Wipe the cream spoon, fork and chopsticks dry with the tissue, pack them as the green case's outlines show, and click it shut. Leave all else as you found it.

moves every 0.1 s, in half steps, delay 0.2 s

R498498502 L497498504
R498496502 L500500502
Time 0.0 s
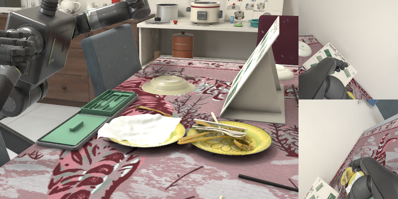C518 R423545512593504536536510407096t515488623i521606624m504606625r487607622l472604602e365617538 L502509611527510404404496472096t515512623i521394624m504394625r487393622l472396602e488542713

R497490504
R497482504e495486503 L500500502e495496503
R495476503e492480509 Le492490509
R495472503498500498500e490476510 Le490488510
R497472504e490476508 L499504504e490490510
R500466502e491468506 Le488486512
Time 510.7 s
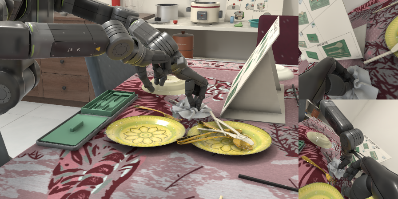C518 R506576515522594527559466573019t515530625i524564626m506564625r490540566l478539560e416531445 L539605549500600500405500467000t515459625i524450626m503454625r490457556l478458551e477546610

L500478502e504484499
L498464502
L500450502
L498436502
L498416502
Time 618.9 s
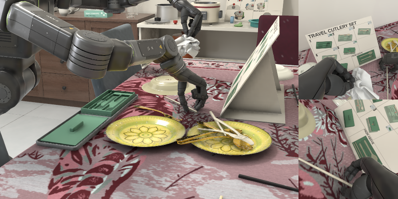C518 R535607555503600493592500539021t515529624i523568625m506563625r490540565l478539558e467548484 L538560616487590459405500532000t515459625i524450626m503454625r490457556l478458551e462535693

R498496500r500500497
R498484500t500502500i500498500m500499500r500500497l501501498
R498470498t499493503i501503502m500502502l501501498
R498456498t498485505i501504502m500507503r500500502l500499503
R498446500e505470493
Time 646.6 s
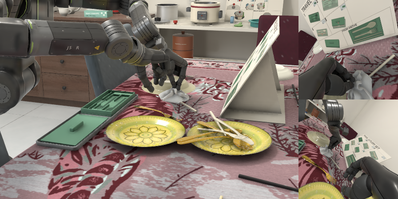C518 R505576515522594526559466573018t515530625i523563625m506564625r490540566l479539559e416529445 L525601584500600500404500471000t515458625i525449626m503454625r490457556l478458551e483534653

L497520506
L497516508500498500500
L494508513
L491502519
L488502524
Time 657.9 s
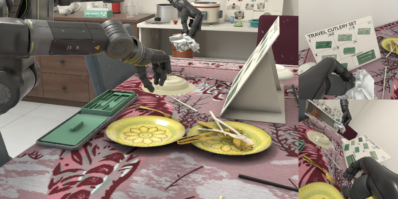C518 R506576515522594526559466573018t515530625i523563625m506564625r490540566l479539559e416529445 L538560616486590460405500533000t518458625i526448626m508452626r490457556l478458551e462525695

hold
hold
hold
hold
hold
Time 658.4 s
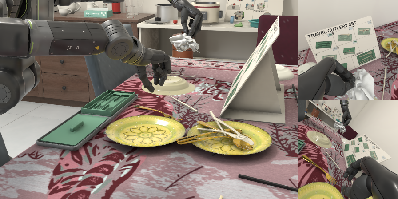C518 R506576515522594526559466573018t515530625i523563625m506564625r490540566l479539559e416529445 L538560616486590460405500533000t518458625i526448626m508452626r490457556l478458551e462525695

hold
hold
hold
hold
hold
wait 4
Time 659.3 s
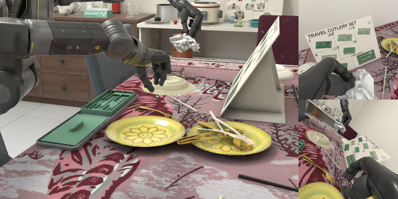C518 R506576515522594526559466573018t515530625i523563625m506564625r490540566l479539559e416529445 L538560616486590460405500533000t518458625i526448626m508452626r490457556l478458551e462525695

hold
hold
hold
hold
hold
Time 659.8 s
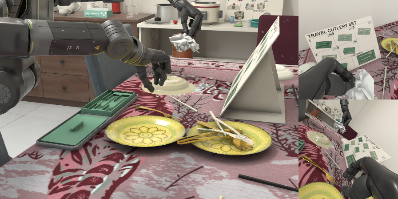C518 R506576515522594526559466573018t515530625i523563625m506564625r490540566l479539559e416529445 L538560616486590460405500533000t518458625i526448626m508452626r490457556l478458551e462525695

hold
hold
hold
hold
hold
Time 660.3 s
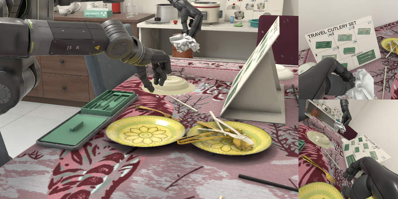C518 R506576515522594526559466573018t515530625i523563625m506564625r490540566l479539559e416529445 L538560616486590460405500533000t518458625i526448626m508452626r490457556l478458551e462525695

hold
hold
hold
hold
hold
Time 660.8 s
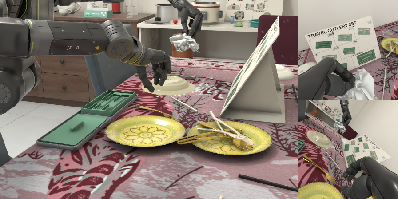C518 R506576515522594526559466573018t515530625i523563625m506564625r490540566l479539559e416529445 L538560616486590460405500533000t518458625i526448626m508452626r490457556l478458551e462525695

hold
hold
hold
hold
hold
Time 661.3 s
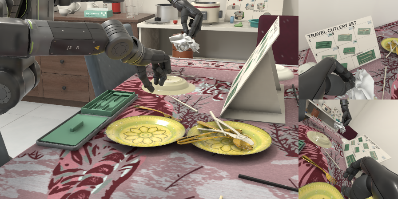C518 R506576515522594526559466573018t515530625i523563625m506564625r490540566l479539559e416529445 L538560616486590460405500533000t518458625i526448626m508452626r490457556l478458551e462525695

hold
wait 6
Rt500498500i500503501m500499500
Rt500489502i499514503m499491494
Rt500477502i498527502m499480474
Rt500465499i493536498m500480458
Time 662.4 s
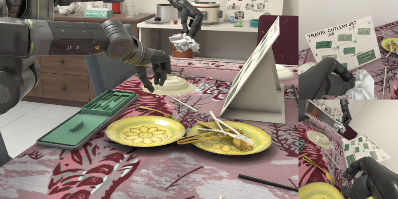C518 R506576515522594526559466573022t515527625i523567627m506561624r490540566l479539559e416529445 L538560616486590460405500533000t518458625i526448626m508452626r490457556l478458551e462525695

Rt501471498i494526497m501490462
Rt501480497i494516496m501500475
Rt500490498i497506498m500501490
Rm500501495
hold
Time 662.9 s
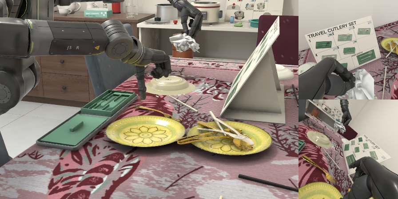C518 R506576515522594526559466573068t515490624i516603625m506543576r490540566l479539559e416529445 L538560616486590460405500533000t518458625i526448626m508452626r490457556l478458551e462525695

hold
hold
R514504523497506504500t500510501i500495501
R533510544493512507500t500515501i500489501
R543512556490516508500t500515498i500488501
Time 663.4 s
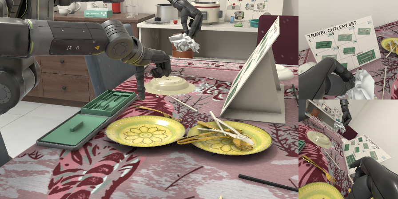C518 R507577516521594525560467573069t515490623i515604624m506544574r490540566l479539559e418530446 L538560616486590460405500533000t518458625i526448626m508452626r490457556l478458551e462525695

R543512556490518508500t500512493i500487495e575508526
R539512556492516509500t501512486i500487487
R535512553492516509500t501510485i501487483
R533514553492516509500t501510489i501490488
R531514552492516509500t501512494i501490494
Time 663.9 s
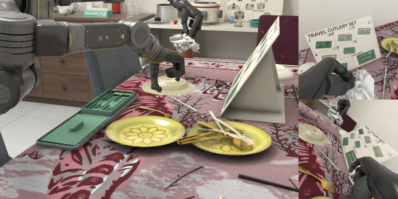C518 R517581530516598515572478565034t516513612i515581613m506544574r490540566l479539559e437533453 L538560616486590460405500533000t518458625i526448626m508452626r490457556l478458551e462525695

R527514554493514507500t501510498i501490499
R523514553493512507500t501511500i501489500
R519516552495512505500t501507500i501495500
R517518554495512505500i501495500
R515518553495512507500t500499500
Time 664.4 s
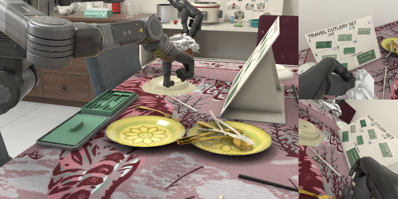C518 R525586544510599507581488557012t517528607i517566608m506544574r490540566l479539559e453537464 L538560616486590460405500533000t518458625i526448626m508452626r490457556l478458551e462525695

R515518551495512507500t500498500i500497500
R515518551497510506500t500501500e543508552
R513518551497510506500t500500499i500498499
R515520551495512507500t500504498i501495498m500500498r500500498l500500499
R514526547495512507500t500500499i500499500m500500501r500499500l500500501
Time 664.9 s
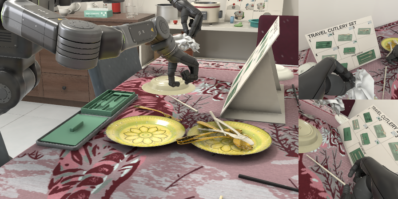C518 R529591558504600503587495549009t518529607i518563608m506544574r490540566l479539559e464540477 L538560616486590460405500533000t518458625i526448626m508452626r490457556l478458551e462525695

R510530536497508504500t500503499i500498499m500500499r500500499l500500499
R504534521498504502500t500500501i500502501m500500501r500500501l500500501
R501542508
R500544502i500502501m500500501
R498530500
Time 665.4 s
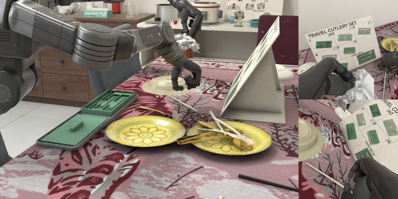C518 R532600566500600500590500543007t518531606i518562608m506544574r490540566l479539560e470545487 L538560616486590460405500533000t518458625i526448626m508452626r490457556l478458551e462525695

hold
hold
hold
hold
hold
R500498498
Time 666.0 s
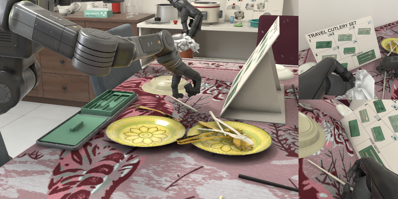C518 R532604566500600500590500543007t518531606i518563608m506544574r490540566l479539560e469547487 L538560616486590460405500533000t518458625i526448626m508452626r490457556l478458551e462525695

hold
R498498498
hold
hold
hold
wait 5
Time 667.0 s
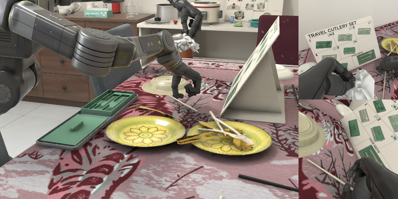C518 R532604566500600500590500543007t518531606i518563608m506544574r490540566l479539560e469547487 L538560616486590460405500533000t518458625i526448626m508452626r490457556l478458551e462525695

hold
hold
hold
hold
hold
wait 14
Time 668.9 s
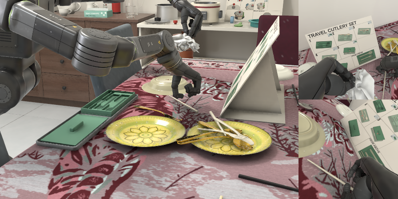C518 R532604566500600500590500543007t518531606i518563608m506544574r490540566l479539560e469547487 L538560616486590460405500533000t518458625i526448626m508452626r490457556l478458551e462525695

hold
hold
hold
hold
hold
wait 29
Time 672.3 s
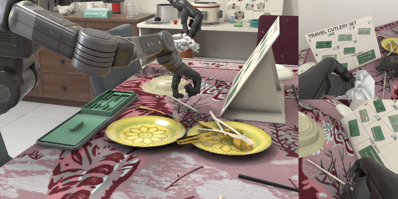C518 R532604566500600500590500543007t518531606i518563608m506544574r490540566l479539560e469547487 L538560616486590460405500533000t518458625i526448626m508452626r490457556l478458551e462525695

R498508500
R498518500500502500500
R498522500e501506504
R498518500
R500516498
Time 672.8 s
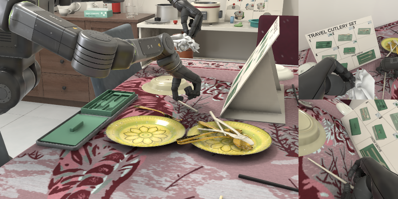C518 R532608566500600500591500542007t518531606i518563608m506544574r490540566l479539560e469549488 L538560616486590460405500533000t518458625i526448626m508452626r490457556l478458551e462525695

R498514498
R498510500
R498508500
R498506500
hold
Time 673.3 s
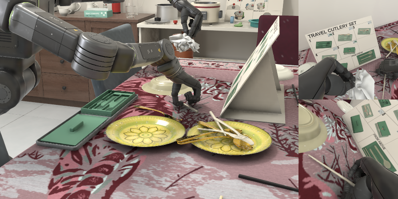C518 R532611566500600500591500542007t518531606i518563608m506544574r490540566l479539560e469550488 L538560616486590460405500533000t518458625i526448626m508452626r490457556l478458551e462525695

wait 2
Ri499500500
Rt500504500i500496500
Rt500505500i500495500
hold
Ri501495500
Ri501495500
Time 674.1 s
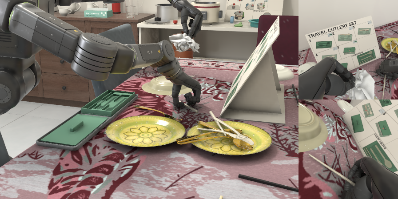C518 R532612566500600500591500542001t518535606i518559608m506544574r490540566l479539560e469551488 L538560616486590460405500533000t518458625i526449626m508452626r490457556l478458551e462525695

Rt500501500
Rt500502500i500495500
Rt500503500i499500500
Rt500500499i500499499l500500499
Rt500502498i500497498m500500497r500500497l501500497
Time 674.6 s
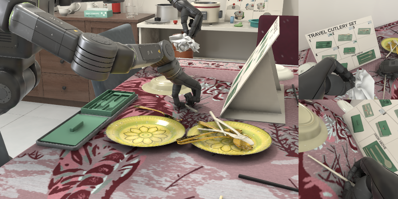C518 R532612566500600500591500542000t518537607i519554608m506544574r490540566l479539560e469551488 L538560616486590460405500533000t518458625i526449626m508452626r490457556l478458551e462525695

Ri501497498
Rt501503499i501496499m500500497r500500497
Rm500500497r500500497l500500497
Rt500503499m500500497r500500497
Rm500500497r500500497
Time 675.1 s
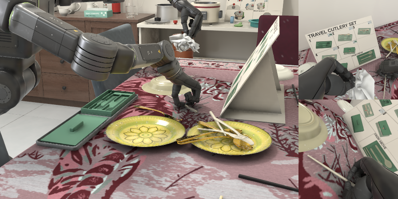C518 R532612566500600500591500542000t518537606i519553608m506544570r490540562l479539557e469551488 L538560616486590460405500533000t518458625i526449626m508452626r490457556l478458551e462525695

Rt500504498m500500497r500500497l500501498
hold
R498498500m500500497r500501498
R498492500m500501498l500501499
R498486500
R498476498i500496498r499501499l500501499
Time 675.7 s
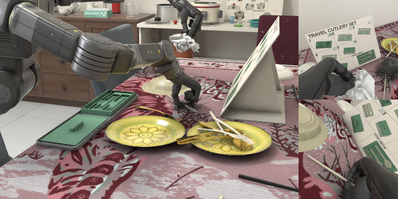C518 R532612566500600500591500542000t518537606i519553608m506544565r490541558l479540553e469550488 L538560616486590460405500533000t518458625i526449626m508452626r490457556l478458551e462525695

R498470498
R498464500
R498456500
R496454499500498500500
R492460499500496500500
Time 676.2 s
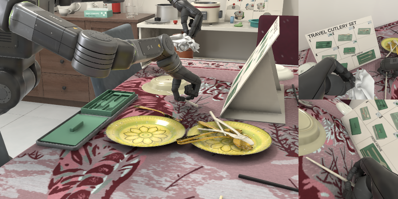C518 R532605566500600500591500542000t517537606i519554608m506545565r490542557l478541552e469547487 L538560616486590460405500533000t518458625i526449626m508452626r490457556l478458551e462525695

R483466503500486500500e500476488
R473472503500472500500
R463478504500462500500
R457482504502460502500
R454484508502462502500
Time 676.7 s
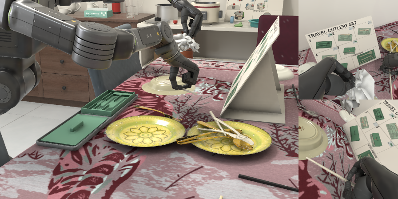C518 R528596566500600499584500555000t517537606i519554608m506545565r490542557l478541552e468542483 L538560616486590460405500533000t518458625i526449626m508452626r490457556l478458551e462525695

R456486508500462500500
R456490506500460500500
R457490504500460500500
R456490506500462500500
R456490506500462500500
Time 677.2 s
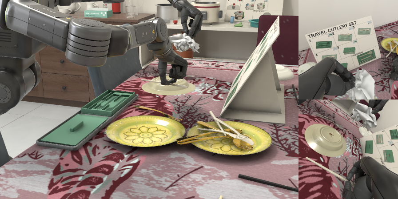C518 R516593568500600500559500581000t517537606i519554608m506545565r490542557l478541552e466540479 L538560616486590460405500533000t518458625i526449626m508452626r490457556l478458551e462525695

R456490506502462502500
R456490506502462502500e499492496
R456490506500460500500
R459490505500460500500
R459492505500460500500
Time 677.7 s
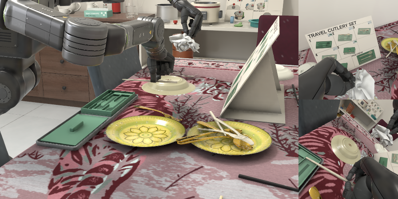C518 R505591570500600500528500596000t517537606i519554608m506545565r490542557l478541552e465538477 L538560616486590460405500533000t518458625i526449626m508452626r490457556l478458551e462525695

R460494507500462500500
R460496507500462500500
R458498507500460502500
R459498505500460502500
R459500505500462500500t501503499i501495497r500501500
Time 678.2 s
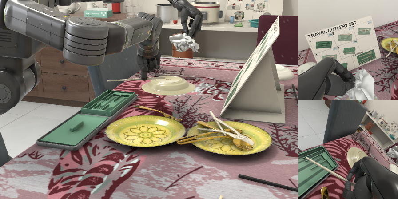C518 R495590572500600500492500600000t517537606i519554608m506545565r490542557l478541552e466540479 L538560616486590460405500533000t518458625i526449626m508452626r490457556l478458551e462525695

R460502505500462500500
R459502505500462500500e509502516
R460502505500462500500e511500518
R462504505500462500500
R462504505500460502500
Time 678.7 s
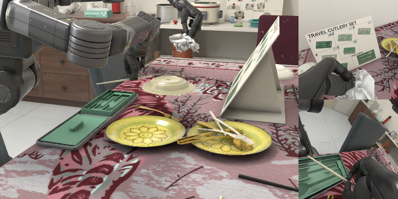C518 R485590573500600500458500591000t518536606i519553608m506545565r490542557l478541552e468541482 L538560616486590460405500533000t518458625i526449626m508452626r490457556l478458551e462525695

R463504504500462502500
R460504505500462500500
R459504505500462500500
R457504504500460500500
R455506504500460500500
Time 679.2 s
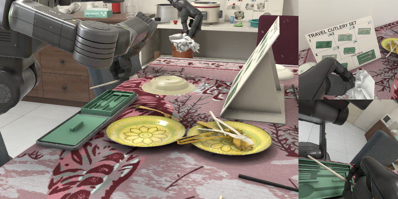C518 R475592575500600500429500571000t518536606i519553608m506545565r490542557l478541552e471543488 L538560616486590460405500533000t518458625i526448626m508452626r490457556l478458551e462525695

R456508506500462500500e513502529
R458510507500462500500e515502531
R464512506500466500500
R471516505500474502500
R475522504500484500500
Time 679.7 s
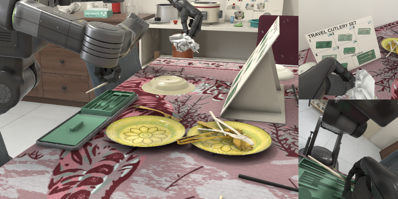C518 R464594577500600500409500541000t518536606i519553608m506545565r490542557l478541552e474545495 L538560616486590460405500533000t518458625i526448626m508452626r490457556l478458551e462525695

R477530504500494500500
R483526503
hold
hold
hold
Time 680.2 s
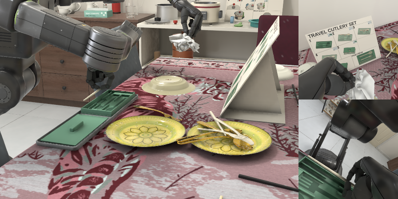C518 R459601578500600500405500532000t518536606i519553608m506545565r490542557l478541552e474549498 L538560616486590460405500533000t518458625i526449626m508452626r490457556l478458551e462525695

hold
hold
hold
hold
hold
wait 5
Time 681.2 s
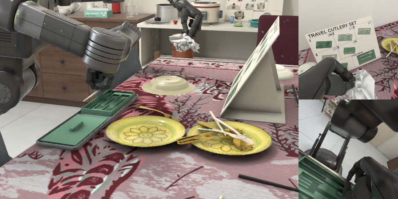C518 R459601578500600500405500533000t518536606i519553608m506545565r490542557l478541552e474548498 L538560616486590460405500533000t518458625i526449626m508452626r490457556l478458551e462525695

hold
hold
hold
hold
hold
hold
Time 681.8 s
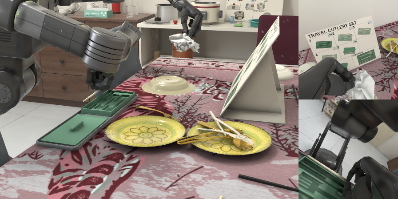C518 R459601578500600500405500533000t518536606i519553608m506545565r490542557l478541552e474548498 L538560616486590460405500533000t518458625i526449626m508452626r490457556l478458551e462525695

hold
hold
hold
hold
hold
hold
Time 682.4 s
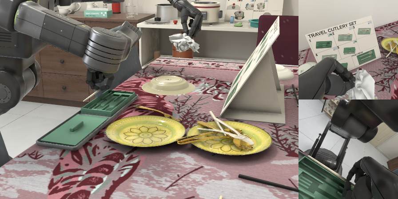C518 R459601578500600500405500533000t518536606i519553608m506545565r490542557l478541552e474548498 L538560616486590460405500533000t518458625i526449626m508452626r490457556l478458551e462525695

hold
hold
hold
hold
hold
hold
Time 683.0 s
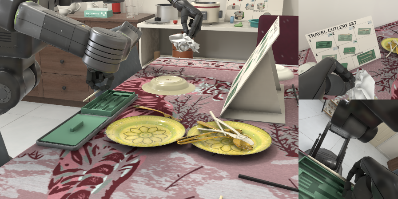C518 R459601578500600500405500533000t518536606i519553608m506545565r490542557l478541552e474548498 L538560616486590460405500533000t518458625i526449626m508452626r490457556l478458551e462525695

hold
hold
hold
hold
hold
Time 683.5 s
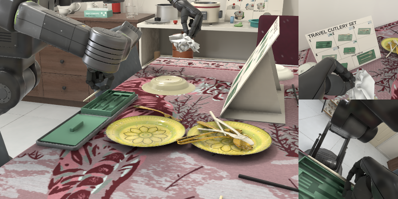C518 R459601578500600500405500533000t518536606i519553608m506545565r490542557l478541552e474548498 L538560616486590460405500533000t518458625i526449626m508452626r490457556l478458551e462525695

hold
hold
hold
hold
hold
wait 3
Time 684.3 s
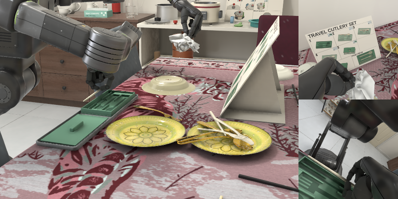C518 R459601578500600500405500533000t518536606i519553608m506545565r490542557l478541552e474548498 L538560616486590460405500533000t518458625i526449626m508452626r490457556l478458551e462525695

hold
hold
hold
hold
hold
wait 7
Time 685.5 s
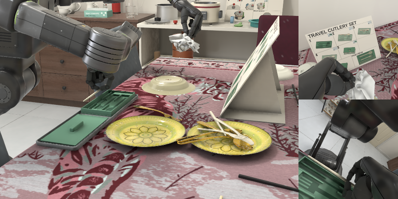C518 R459601578500600500405500533000t518536606i519553608m506545565r490542557l478541552e474548498 L538560616486590460405500533000t518458625i526449626m508452626r490457556l478458551e462525695

hold
hold
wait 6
R499506496
R501512494
R501514494
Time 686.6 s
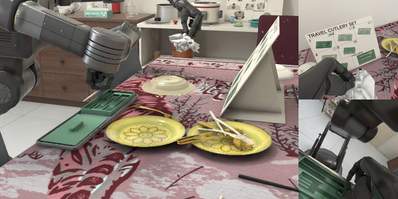C518 R459601578500600500405500533000t518536606i519553608m506545565r490542557l478541552e474549498 L538560616486590460405500533000t518458625i526449626m508452626r490457556l478458551e462525695

R501512496
R498512498
R498510498
hold
hold
